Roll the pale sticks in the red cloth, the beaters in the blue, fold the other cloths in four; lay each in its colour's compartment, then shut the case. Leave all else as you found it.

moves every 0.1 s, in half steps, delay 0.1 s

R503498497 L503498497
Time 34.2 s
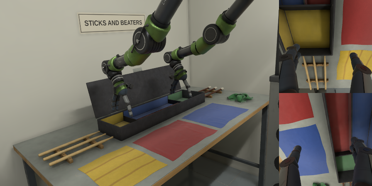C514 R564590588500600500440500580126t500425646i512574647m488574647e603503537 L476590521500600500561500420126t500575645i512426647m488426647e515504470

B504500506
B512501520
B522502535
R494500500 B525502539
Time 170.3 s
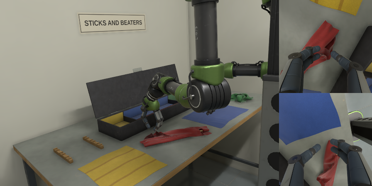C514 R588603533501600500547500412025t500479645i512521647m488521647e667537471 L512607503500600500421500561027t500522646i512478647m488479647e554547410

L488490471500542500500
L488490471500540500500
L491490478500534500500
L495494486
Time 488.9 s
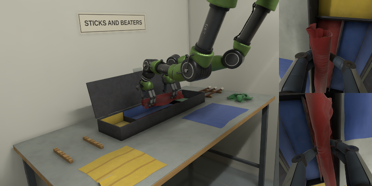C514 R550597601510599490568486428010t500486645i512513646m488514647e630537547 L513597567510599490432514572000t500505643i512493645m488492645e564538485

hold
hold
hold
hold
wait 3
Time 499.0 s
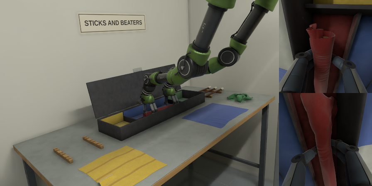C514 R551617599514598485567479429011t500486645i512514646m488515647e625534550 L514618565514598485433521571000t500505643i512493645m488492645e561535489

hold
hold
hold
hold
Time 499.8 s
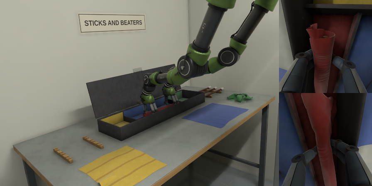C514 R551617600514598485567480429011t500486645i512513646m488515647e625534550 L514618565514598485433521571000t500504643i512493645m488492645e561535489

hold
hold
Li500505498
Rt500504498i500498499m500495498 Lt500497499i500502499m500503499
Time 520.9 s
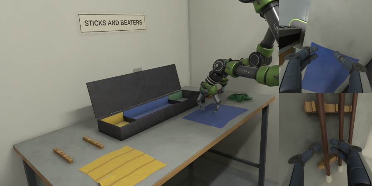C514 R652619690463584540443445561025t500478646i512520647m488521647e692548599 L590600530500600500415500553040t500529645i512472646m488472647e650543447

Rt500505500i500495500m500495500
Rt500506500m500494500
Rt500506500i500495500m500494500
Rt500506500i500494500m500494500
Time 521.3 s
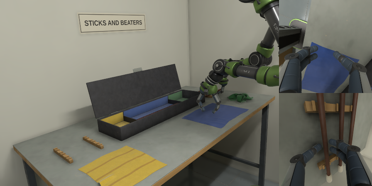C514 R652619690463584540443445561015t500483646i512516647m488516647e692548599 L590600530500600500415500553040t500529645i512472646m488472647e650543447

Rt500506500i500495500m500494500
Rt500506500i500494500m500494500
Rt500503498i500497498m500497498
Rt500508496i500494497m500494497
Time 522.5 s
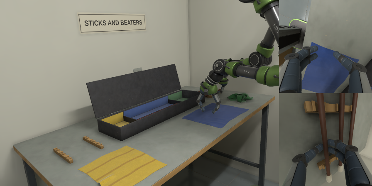C514 R652618690463584540443445561008t500487645i512513646m488513647e692548599 L590600530500600500415500553040t500529645i512472646m488472647e650543447

R500482497
R501478499
R501476499
R503478497
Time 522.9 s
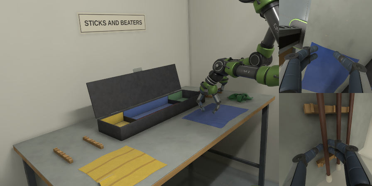C514 R652616690463584540443445561008t500487645i512513646m488513647e693548598 L590600530500600500415500553040t500529645i512472646m488472647e650543447

R501478499
R502482496
R500484497
hold
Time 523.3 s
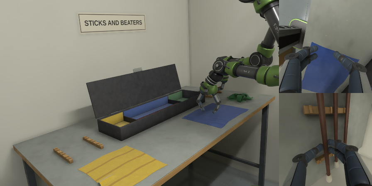C514 R652612689463584540443445561008t500487645i512513646m488513647e693548597 L590600530500600500415500553040t500529645i512472646m488472647e650543447

hold
R501498499
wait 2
R508492482
R516486464501500501500
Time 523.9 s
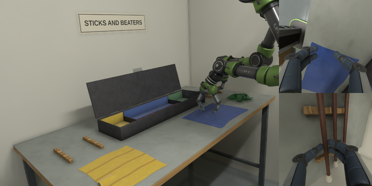C514 R652612689463584540443445561008t500487645i512513646m488513647e693549597 L590600530500600500415500553040t500529645i512472646m488472647e650543447

R528478441503500503500
R536474423504500504500
R535472407505500506500
R526474397
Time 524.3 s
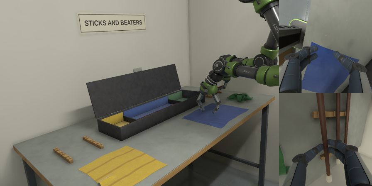C514 R656609681462583541443444560008t500487645i512513646m488513647e697552588 L590600530500600500415500553040t500529645i512472646m488472647e650543447

R507482390
R487492386501500501500
R473498385
R466502383500500500500
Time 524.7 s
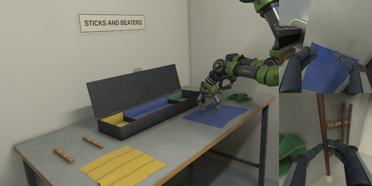C514 R657606661460581543445442559008t500487645i512513646m488513647e704555566 L590600530500600500415500553040t500529645i512472646m488472647e650543447

R463502383
R463504383
R464504385
R464504385
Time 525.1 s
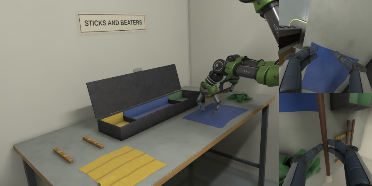C514 R651606641461581543444442559008t500487645i512513646m488513647e712555555 L590600530500600500415500553040t500529645i512472646m488472647e650543447

R463506389497500500500
R461508393496498498500
R456508402495498497500
R454510409493498495500
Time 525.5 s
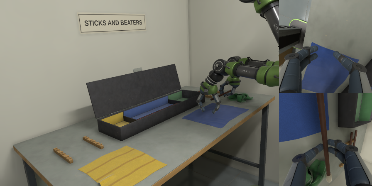C514 R646607624461582542444443560008t500487645i512513646m488513647e719554551 L590600530500600500415500553040t500529645i512472646m488472647e650543447

R452512419492500494500
R452516425491500492500
R452516430491500492500
R452514430489498494500
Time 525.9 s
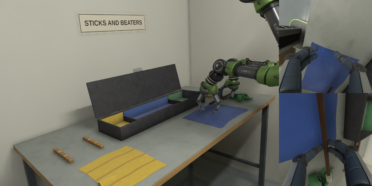C514 R638609609465585539442447562008t500487645i512513646m488513647e721554554 L590600530500600500415500553040t500529645i512472646m488472647e650543447

R453514429489498494500
R450514429489498494500
R450514429491500492500
R452514430491500492500
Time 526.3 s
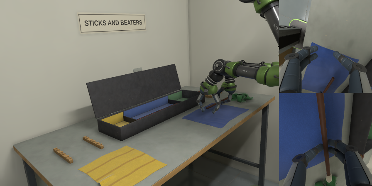C514 R628612596469589534439454565008t500487645i512513646m488513647e716555560 L590600530500600500415500553040t500529645i512472646m488472647e650543447

R456518435491500492500
R459518445491500492500
R470520463
R479520479495500497500
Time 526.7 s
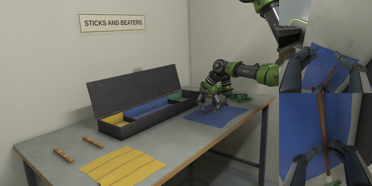C514 R622615586473591530438459567008t500487645i512513646m488513647e710555563 L590600530500600500415500553040t500529645i512472646m488472647e650543447

R485520492
R488518495
R492514497
R495510497
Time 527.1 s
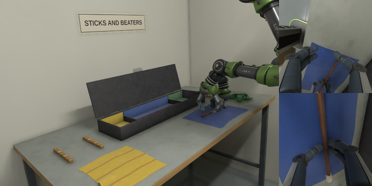C514 R618619583474592528437462568008t500487645i512513646m488513647e706556564 L590600530500600500415500553040t500529645i512472646m488472647e650543447

R496506498
hold
R500500500
R503500500499500499500
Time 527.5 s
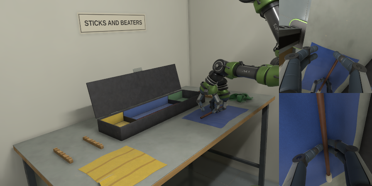C514 R617620583474592528437462568008t500487645i512513646m488513647e705556564 L590600530500600500415500553040t500529645i512472646m488472647e650543447

hold
hold
Rt500509496i500493498m500492497
Rt500503499i500498499m500497499
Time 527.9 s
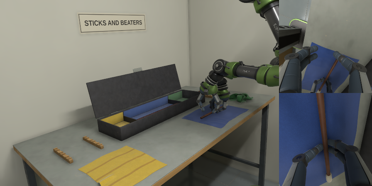C514 R617620583475593527437463568008t500487645i512513646m488513647e705556564 L590600530500600500415500553040t500529645i512472646m488472647e650543447

Rt500499500i500501500m500501500
Rt500498500i500502500m500502500
Rt500497500i500503500m500503500
Rt500497500i500503500m500503500
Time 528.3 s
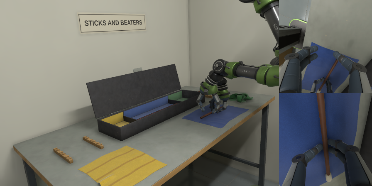C514 R617620583475593527437463568012t500485646i512514647m488514647e705556564 L590600530500600500415500553040t500529645i512472646m488472647e650543447

hold
Rt500497500i500501500
Rt500497500
hold
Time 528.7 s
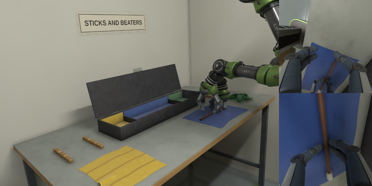C514 R617620583475593528437463568016t500483645i512517647m488517647e705556564 L590600530500600500415500553040t500529645i512472646m488472647e650543447

hold
Rt500497501
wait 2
R500494500
R500488500
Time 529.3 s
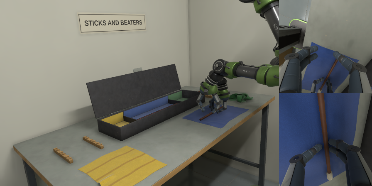C514 R617620583475593527437463568018t500482645i512517647m488517647e705556564 L590600530500600500415500553040t500529645i512472646m488472647e650543447

R500478500
R504472504501500501500t500501500
R520466525504500504500
R539466551507500507500
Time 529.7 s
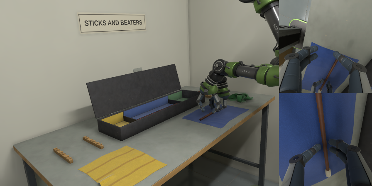C514 R618616584474592528437462568019t500481646i512517647m488517647e706556564 L590600530500600500415500553040t500529645i512472646m488472647e650543447

R557468573509500508500
R566470583511500509500
R568472586512500511500
R571472589513500512500
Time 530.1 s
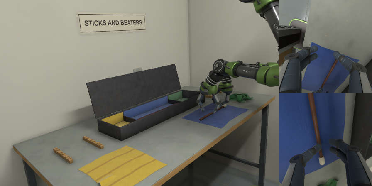C514 R626611595470590532439456566019t500481646i512517647m488517647e712555561 L590600530500600500415500553040t500529645i512472646m488472647e650543447

R570474591515500511500
R567474593514500509500
R559478597512500508500
R549482604509500508500
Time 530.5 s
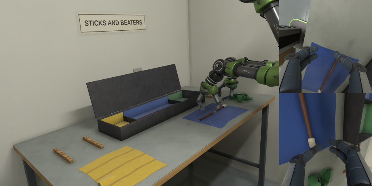C514 R637606611463585538442447562019t500481646i512517647m488517647e720554555 L590600530500600500415500553040t500529645i512472646m488472647e650543447

R536488607507502505500
R524492612505502503500
R517496616
R514496618
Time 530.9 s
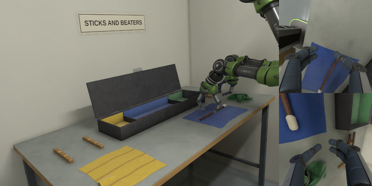C514 R644604632461582541444443560019t500481646i512517647m488517647e713555556 L590600530500600500415500553040t500529645i512472646m488472647e650543447

R513496617503500500500
R513496617
R513496614503500500500
R514496616
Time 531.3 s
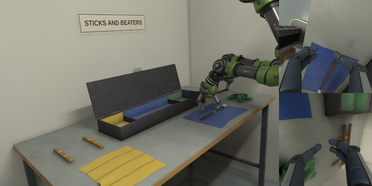C514 R645604650460582541444443560019t500481646i512517647m488517647e705556564 L590600530500600500415500553040t500529645i512472646m488472647e650543447

R513496614503502500500
R513496614
R512498613
R509500610
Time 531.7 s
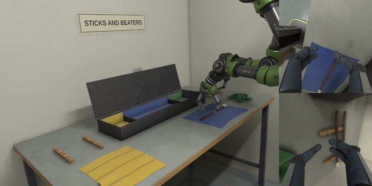C514 R647604670460582542444442560019t500481646i512517647m488517647e698554578 L590600530500600500415500553040t500529645i512472646m488472647e650543447

R504508598
R498514585499500499500
R490522570497500497500
R488524562496500496500
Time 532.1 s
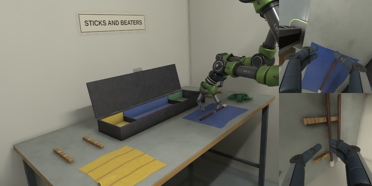C514 R648606687460582542444443560019t500481646i512517647m488517647e693550593 L590600530500600500415500553040t500529645i512472646m488472647e650543447

R487522549496500496500
R491516538
R494508521
hold
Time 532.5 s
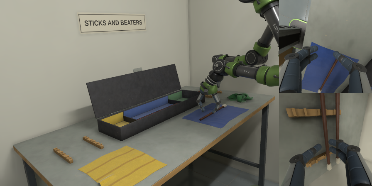C514 R645610696462584540443445561019t500481646i512517647m488517647e689545604 L590600530500600500415500553040t500529645i512472646m488472647e650543447

hold
R500498497
hold
hold
hold
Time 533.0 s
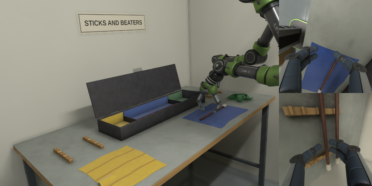C514 R645610696462584540443445561019t500481646i512517647m488517647e689544605 L590600530500600500415500553040t500529645i512472646m488472647e650543447

R499504501t500497500i500504500m500504500
R497508503
R493516507
R490520509
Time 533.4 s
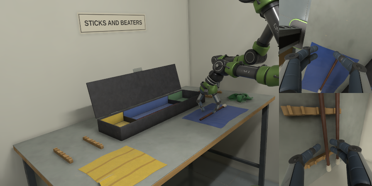C514 R645611697462584540443445561024t500479646i512520647m488520647e688544606 L590600530500600500415500553040t500529645i512472646m488472647e650543447

R488524511
R491522511
R491518508
R494516505
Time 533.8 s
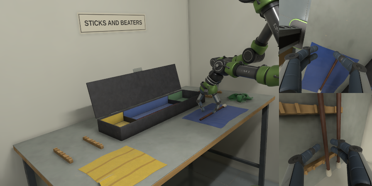C514 R643615699462584540443445561025t500478646i512521647m488521647e687542609 L590600530500600500415500553040t500529645i512472646m488472647e650543447

R494512505
R494512505
R496510504
R497508503
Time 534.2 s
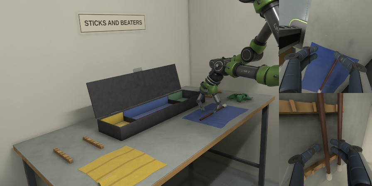C514 R642618700462584540443445561026t500478646i512521647m488521647e685540612 L590600530500600500415500553040t500529645i512472646m488472647e650543447

hold
hold
hold
Rt500505500i500496500m500495500
Rt500506500i500495500m500494500
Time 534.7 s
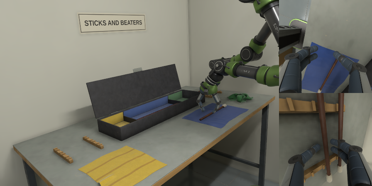C514 R641619700462584540443445561024t500479646i512520647m488520647e685539612 L590600530500600500415500553040t500529645i512472646m488472647e650543447

Rt500506500i500495500m500494500
Rt500506500i500495500m500494500
Rt500506500i500495500m500494500
Rt500506500i500495500m500497500
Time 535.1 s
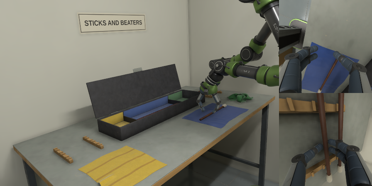C514 R641619700462584540443445561012t500486646i512515647m488514647e685539612 L590600530500600500415500553040t500529645i512472646m488472647e650543447

Rt500502499i500499500m500497499
Rt500506497i500496498m500494497
Rt500510495i500493497m500490496
Rt500513494i500490496m500489495
Rm500489496
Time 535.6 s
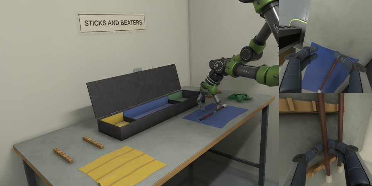C514 R641619700462584540443445561009t500487645i512513647m488513647e685539612 L590600530500600500415500553040t500529645i512472646m488472647e650543447

hold
hold
R500494497
R500490497
